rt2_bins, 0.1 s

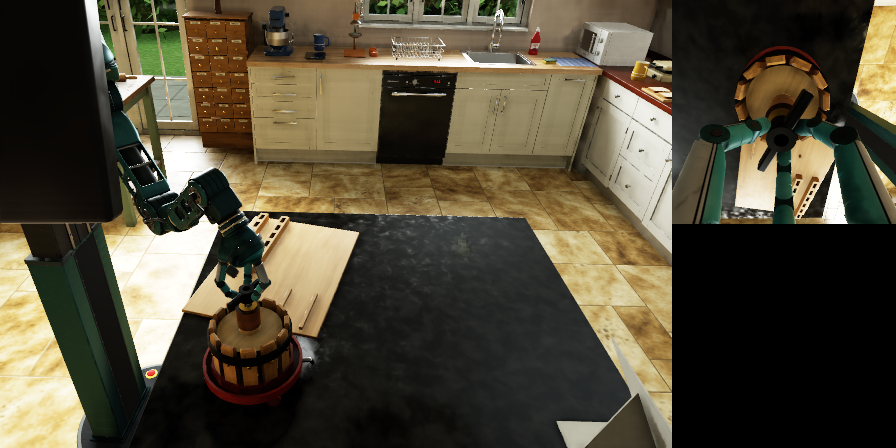R 514 -346 266, 0 0 -100, -89 46 0, 30, tips 0 -27 152, 19 11 152, -19 11 153. Base. Camera 754 -1160 952, -5 85 -53, 100 7 2

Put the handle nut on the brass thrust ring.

0 128 128 128 128 128 128 199 128 128 128 129 128 128 128 128 128 128 128 128
